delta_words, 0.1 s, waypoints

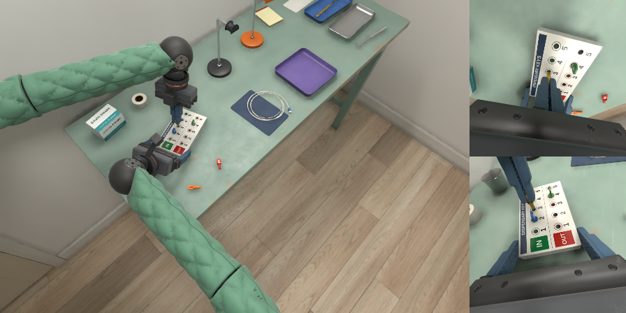R -179 770 447, 32 60 74, 92 0 -40, 100. L -165 731 525, -11 96 -27, 92 0 -40, 2. Camera 1568, 1 88 48, 100 -2 0

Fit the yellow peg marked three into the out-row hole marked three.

R right 1 down 6 near 1 tipaway 0 close 12 L right 5 up 8 near 2 tipaway 0 close 2
